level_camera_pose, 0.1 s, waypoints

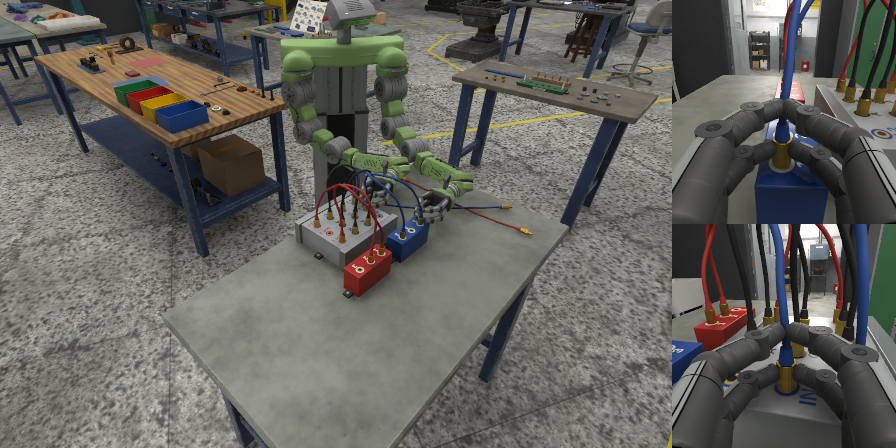R 104 735 1105, -51 1 -86, -86 0 51, 0, tips 18 -6 148, 18 9 148, -18 14 145, -18 -10 145. L 273 734 1023, -68 0 -73, -73 0 68, 0, tips 19 4 147, 18 -6 148, -18 -13 145, -18 10 145. Base. Camera 852, 0 60 80, 100 1 0
R526684526449501414414500551000t500500500i500500500m500500500r500500500 L568684506432500427427500568000t500500500i500500500m500500500r500500500 B500500500

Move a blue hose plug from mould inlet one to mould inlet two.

R526681526449500414414500551000t500526484i500462476m500469484r500531482 L568681505432500427427500568000t500474484i500539473m500532482r500469482
